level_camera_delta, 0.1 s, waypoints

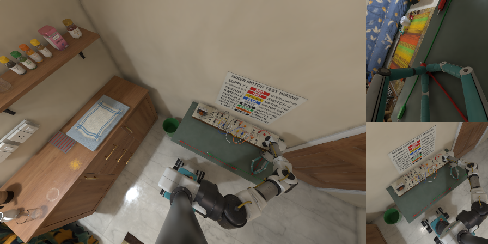R 583 1100 49, -52 57 -64, 36 82 45, 3, tips 0 -6 197, 9 0 197, -8 0 197. Base. Camera 1871, -1 91 42, 100 1 0

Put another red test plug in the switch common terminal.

R499500499500499500513t500515494i476492490m524492490 B500499500
